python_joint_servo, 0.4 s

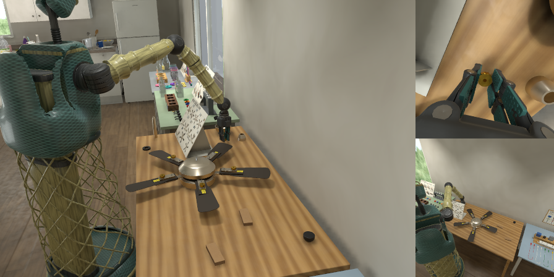R joints 105 13 -25 79 -139 33 68, 746 -577 807, 0 0 -100, 83 -56 0, 24. Torso joints 783. Base. Camera -1207 -1509 1708, 81 44 -39, 46 -89 -4
arm.servo_j([1.830, 0.232, -0.436, 1.387, -2.427, 0.570, 1.195])
arm.gripper.move(0.024)
torso.move(0.783)
base.move(0.000, 0.000, 0.000)

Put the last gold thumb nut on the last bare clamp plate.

arm.servo_j([1.995, 0.321, -0.420, 1.558, -2.582, 0.497, 0.640])
arm.gripper.move(0.014)
